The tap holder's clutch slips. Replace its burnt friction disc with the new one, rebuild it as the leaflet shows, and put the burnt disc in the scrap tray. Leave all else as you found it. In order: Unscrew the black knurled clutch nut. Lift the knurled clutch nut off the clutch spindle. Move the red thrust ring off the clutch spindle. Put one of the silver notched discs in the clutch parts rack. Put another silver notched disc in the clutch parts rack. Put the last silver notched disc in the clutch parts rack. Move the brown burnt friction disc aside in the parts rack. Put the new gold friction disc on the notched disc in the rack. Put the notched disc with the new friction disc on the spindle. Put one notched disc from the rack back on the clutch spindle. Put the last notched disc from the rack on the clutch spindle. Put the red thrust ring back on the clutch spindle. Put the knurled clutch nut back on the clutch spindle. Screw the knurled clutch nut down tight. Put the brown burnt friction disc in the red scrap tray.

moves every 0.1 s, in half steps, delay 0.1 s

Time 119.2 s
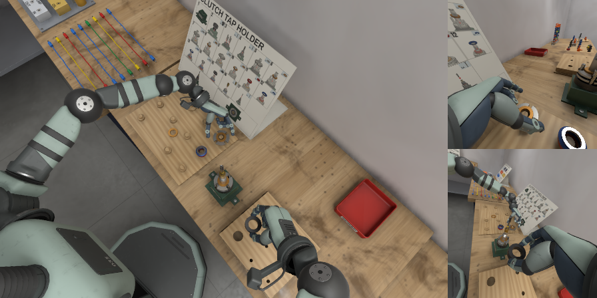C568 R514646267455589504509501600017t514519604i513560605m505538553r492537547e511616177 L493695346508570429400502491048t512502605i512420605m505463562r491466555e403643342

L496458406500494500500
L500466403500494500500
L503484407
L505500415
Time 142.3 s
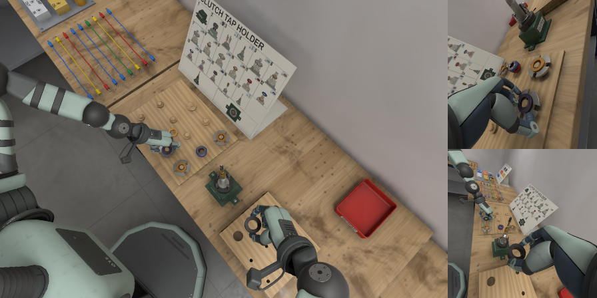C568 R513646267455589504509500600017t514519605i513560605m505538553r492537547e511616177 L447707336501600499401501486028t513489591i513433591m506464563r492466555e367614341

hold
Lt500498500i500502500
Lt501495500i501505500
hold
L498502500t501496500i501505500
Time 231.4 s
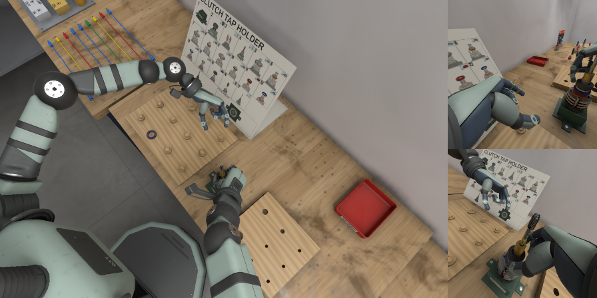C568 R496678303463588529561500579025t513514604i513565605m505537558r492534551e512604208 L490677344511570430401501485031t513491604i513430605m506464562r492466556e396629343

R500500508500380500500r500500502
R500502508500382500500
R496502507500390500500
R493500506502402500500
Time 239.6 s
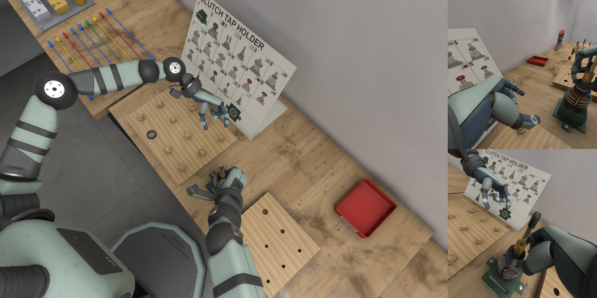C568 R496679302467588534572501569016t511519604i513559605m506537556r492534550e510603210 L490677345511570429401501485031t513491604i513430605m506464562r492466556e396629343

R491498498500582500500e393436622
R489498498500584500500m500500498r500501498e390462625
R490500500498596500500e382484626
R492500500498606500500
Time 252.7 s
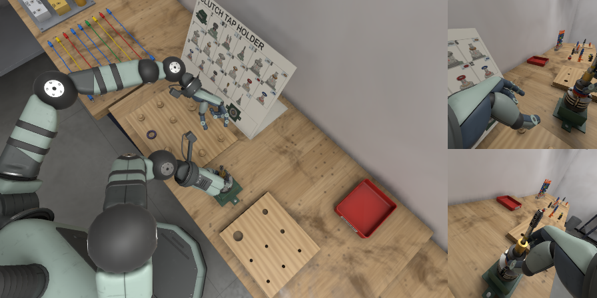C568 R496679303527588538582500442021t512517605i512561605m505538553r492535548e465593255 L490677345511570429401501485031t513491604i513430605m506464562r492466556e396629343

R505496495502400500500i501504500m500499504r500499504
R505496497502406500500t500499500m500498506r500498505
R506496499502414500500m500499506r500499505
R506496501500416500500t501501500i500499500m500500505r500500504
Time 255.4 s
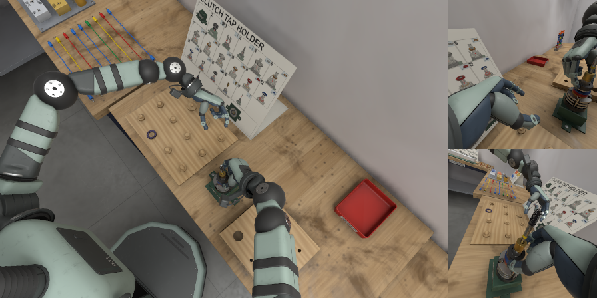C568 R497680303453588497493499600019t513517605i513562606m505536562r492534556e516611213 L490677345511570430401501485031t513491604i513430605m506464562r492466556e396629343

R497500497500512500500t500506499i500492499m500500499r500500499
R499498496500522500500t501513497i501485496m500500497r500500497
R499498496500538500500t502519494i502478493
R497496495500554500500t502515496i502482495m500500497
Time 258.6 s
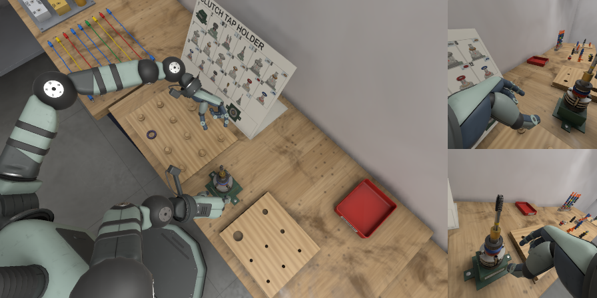C568 R492677289513588546596500473030t510510604i513568605m505537557r492535550e467584240 L490677345511570430401501485031t513491604i513430605m506464562r492466556e396629343

Rm500500504r500499504
Rt501499500m500500503r500499504
Rm500500502r500500502
hold
hold
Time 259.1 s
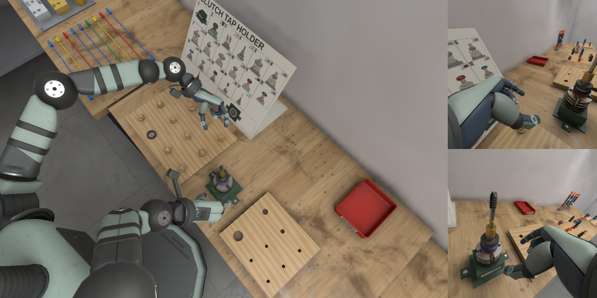C568 R491677287513588546596500473036t512506605i513572605m505537562r492534555e468583238 L490677345511570429401501485031t513491604i513430605m506464562r492466556e396629343

hold
R499500496
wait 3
Ri500501500
Rt500496500i499506500
Rt500490500i499511500
Rt500486499i500514499
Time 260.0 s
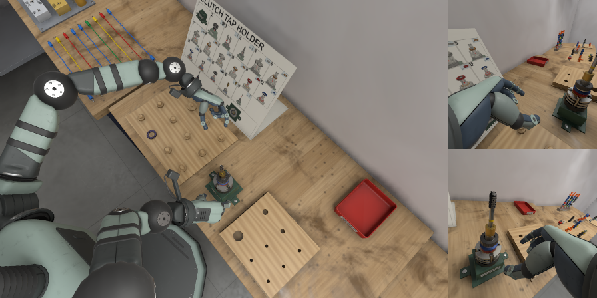C568 R491678287513588546596500473037t512506605i513574605m505537562r492534555e468583238 L490677345511570429401501485031t513491604i513430605m506464562r492466556e396629343

Rt501487498i501511498
hold
Rt500496499
hold
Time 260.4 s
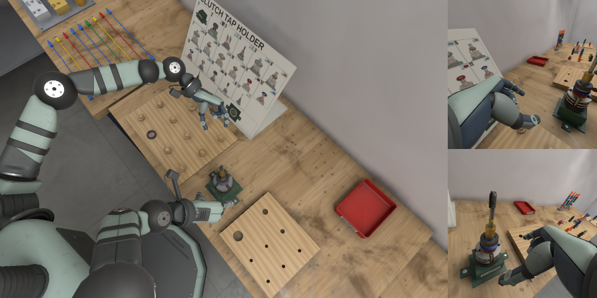C568 R491678287513588546596500473058t513491603i513587604m505537562r492534555e468583238 L490677345511570429401501485031t513491604i513430605m506464562r492466556e396629343

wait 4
R494498499498494500500t500508501i499496501 L487490505504498501500
R488500501496488501500t500512497i499493498e519506502 L475482514509494504500
R481500505496480499500t500514491i499490493e528508504 L457468527516488507500
R475502506493472497500t500512488i500491489e521508503 L443460536523484509500
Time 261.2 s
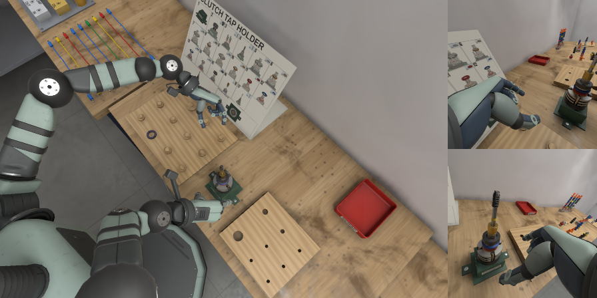C568 R490678288511589545597500477051t512496604i512582606m505537562r492534555e469583238 L487675346512572432401500483031t513491604i513430605m506464562r492466556e394626343

R471502507491466498500t501510490i501492488 L432452543525482511500
R467502508491464498500t500505494i500497494 L427450546527480512500
R469502509491464498500t500503498i500496496 L427448548528480514500
R470502511491464498500i500499500 L427448548528480514500
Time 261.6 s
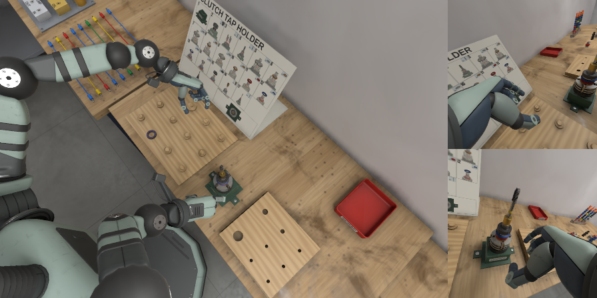C568 R484678289502591541600498500031t513510591i513570593m505537562r492534555e472584237 L474667356514584447405497470031t513491604i513430605m506464562r492466556e382611339

R470504511491464498500t500506499i501493497m500500498r500500498e522506497 L429448548528480514500e459448464
R470502511491464498500t500501499i500499499m500500501r500500501e537514501 L429448548528480514500
R469502509491464498500m500500501r500500501e538514503 L429450546528480514500
R468502512493464497500r500500501e527512502 L429448546530480514500
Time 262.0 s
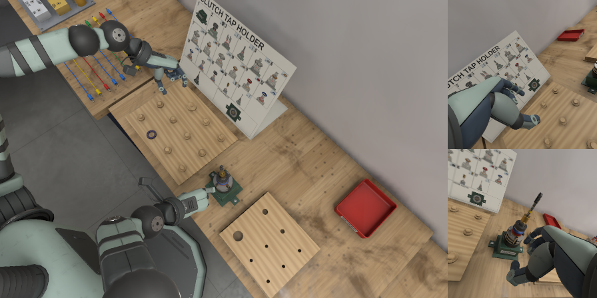C568 R477679292494594534596497526025t513514590i513566591m505537561r492534554e477585236 L458657367512594467410496456031t513491604i513430605m506464562r492466556e372599331

R467504516493464497500 L429448546528480514500
R466504520493464497500t500499500 L429450546528480514500
R465504525493464496500 L438456541524482513500
R466504529493464496500 L450466532519486510500
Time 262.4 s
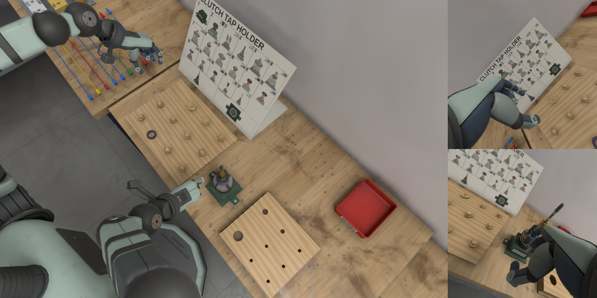C568 R470680296488596525586497551028t513512590i513568591m505537563r492534556e481587237 L443646378506599488419498442031t513491604i513430605m506464562r492466556e367591321

R461506536493464496500 L466476520514492507500
R461508544495464495500 L482484510509496504500
R459510553496464493500 L493492504
R458510559496464493500
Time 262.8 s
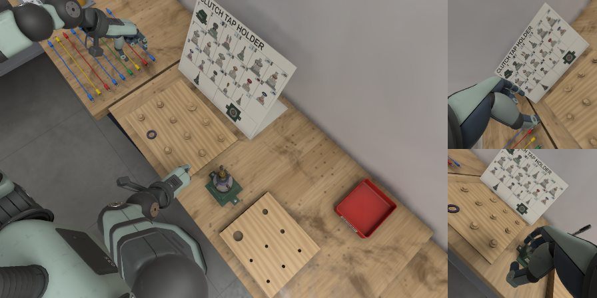C568 R461682305486598516567498574029t513511590i513568591m505537563r492534556e482591244 L435641384501600499423501436031t513491604i513430605m506464562r492466556e366588316

R455510564496464493500
R455510564498464492500 L499498496
R457510563498464492500
R457510563498464490500e492532545
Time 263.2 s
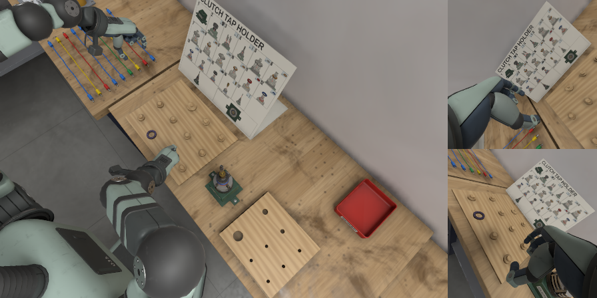C568 R453684317488599510548497588029t513511590i513568591m505537563r492534556e480594250 L435641384501600499423501436031t513491604i513430605m506464562r492466556e366587316

R459510563498464490500e488532544
R459510561498464492500
R457510561498464492500
R455510564496464493500
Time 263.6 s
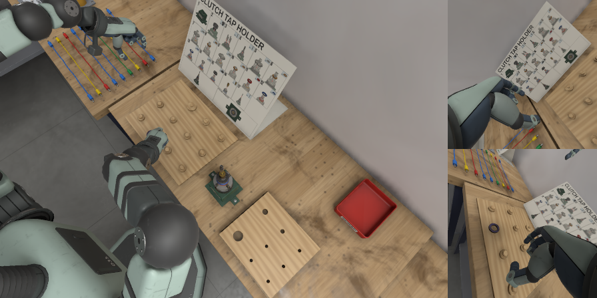C568 R444687331493600505523497597029t513511590i513568591m505537563r492534556e477600259 L435641384501600499423501436031t513491604i513430605m506464562r492466556e365587316

R457510563496466493500
R457516563498466492500
R463534554498470492500
R470550540499476494500e481560541
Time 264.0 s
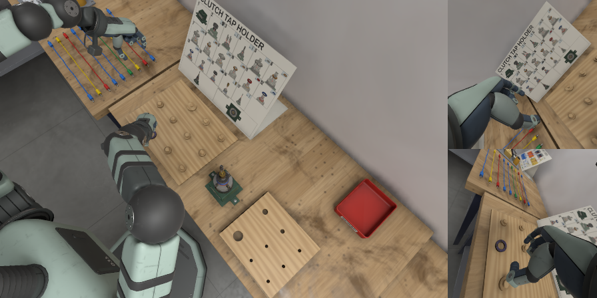C568 R435690345498600500497500600029t513511590i513568591m505537563r492534556e469607268 L434641384501600499423501436031t513491604i513430605m506464562r492466556e365587316

R484550520e503556530
R497540505e508540519
R501520498502500501500
hold
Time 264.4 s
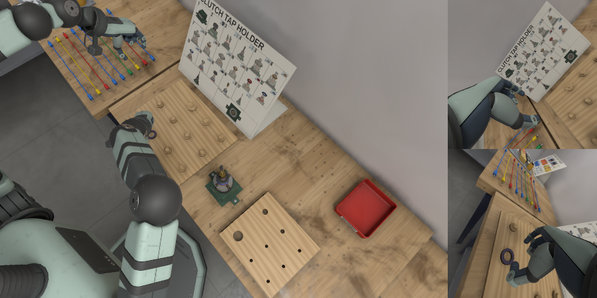C568 R431700351501600499486501599029t513511590i513568591m505537563r492534556e467618274 L435641384501600499423501436031t513491604i513430605m506464562r492466556e365587316

hold
hold
hold
hold
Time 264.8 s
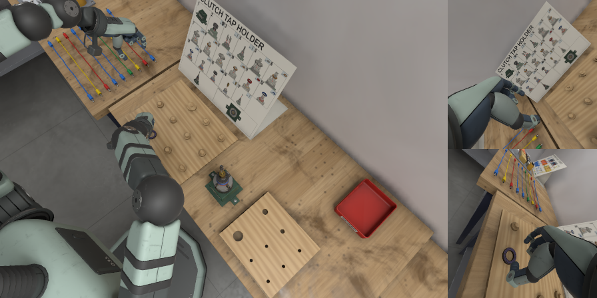C568 R431701351500600500486500599029t513511590i513568591m505537563r492534556e468618275 L434641384501600499423501436031t513491604i513430605m506464562r492466556e365587316

hold
hold
L501498496
R501498498 L503498495
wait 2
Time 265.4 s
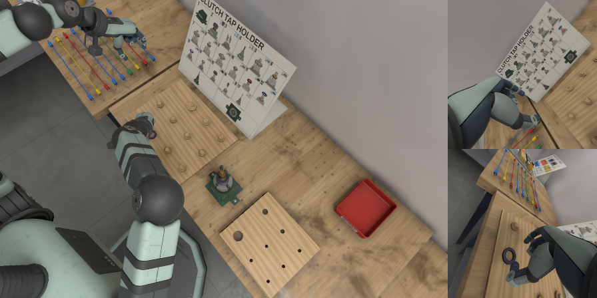C568 R432701351500600500486500599029t513511590i513568591m505537563r492534556e468618275 L435641384501600499423501436031t513491604i513430605m506464562r492466556e366587316

hold
R502516500
R504534501
R505540503e505536513
R504536501e513540513
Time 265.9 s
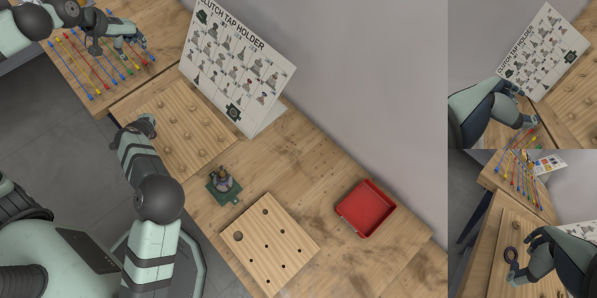C568 R432704351500600500486500599029t513511590i513568591m505537563r492534556e468620276 L435641384501600499423501436031t513491604i513430605m506464562r492466556e366587316

R504526499e513536511
R501518498e508524506
R501510498e503518505
hold
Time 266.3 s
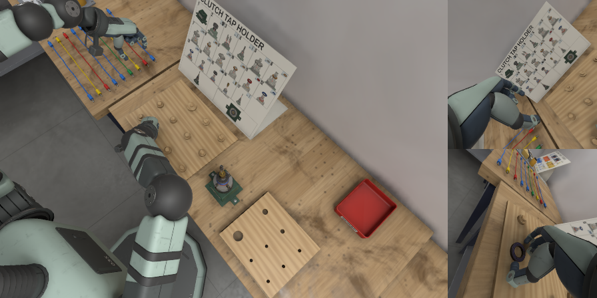C568 R433711352500600500486500599029t513511590i513568591m505537563r492534556e470627278 L435641384501600499423501436031t513491604i513430605m506464562r492466556e366587316

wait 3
Rt500501500i500498500
Rt501505500i501495500
hold
R499500496i501495500
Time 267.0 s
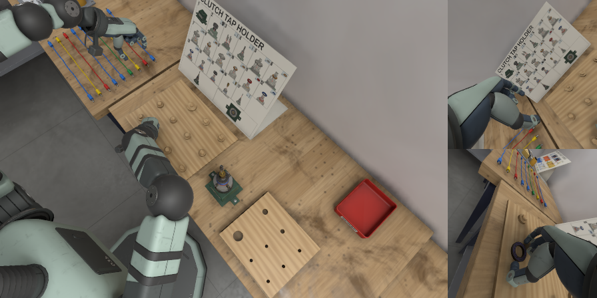C568 R433711352500600500486500599025t513514590i513565591m505537563r492534556e471628278 L435641384501600499423501436031t513491604i513430605m506464562r492466556e366587316

Rt500502500i500495500
R499500496
Rt500502500i500498501
Rt500501500i500498500m500500499
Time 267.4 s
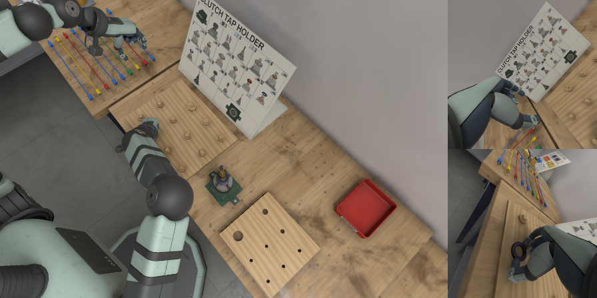C568 R433711352500600500486500599020t514516590i514561591m505537563r492534556e471628278 L435641384501600499423501436031t513491604i513430605m506464562r492466556e366587316

Rt500505499i501494498m500500497r500500498
Rt501508498i502490497
Rm500500497r500500497
Rt501511497i502489497m500500497
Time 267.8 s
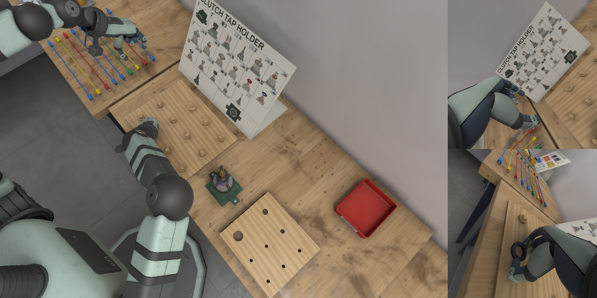C568 R433711352500600500486500599019t514517590i514559591m505537560r492534554e471628278 L435641384501600499423501436031t513491604i513430605m506464562r492466556e366587316

Rr500500498
Rm500500497r500500498
Rr500500498
R500496498
R501482498m500500498r500500498
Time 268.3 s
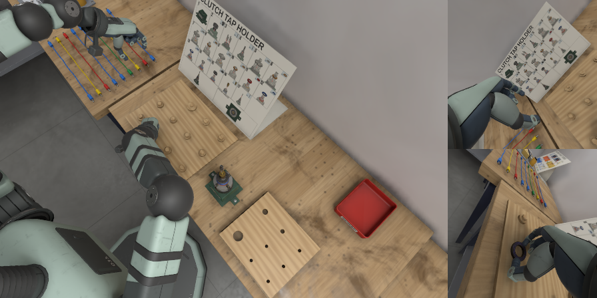C568 R433711352500600500486500599018t514517591i514559591m505537556r492534551e471628278 L435641384501600499423501436031t513491604i513430605m506464562r492466556e366587316

R503464495
R509448486502504500500
R519438475500506500500i501489495m500501498r500501498
R531424464500508500500
